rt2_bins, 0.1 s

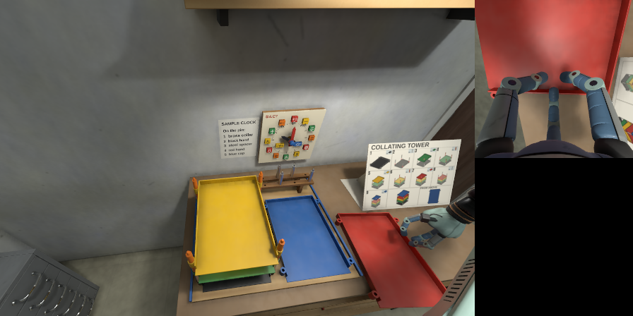R 274 -447 84, 3 31 -95, 83 -54 -15, 23, tips 0 -20 146, 17 10 147, -17 9 146. Base. Head -8 40. Camera 58 199 710, 75 -10 -65, -13 -99 0

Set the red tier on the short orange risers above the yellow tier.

0 123 118 122 129 128 126 213 128 128 128 128 128 128 128 128 128 128 128 128 128 128
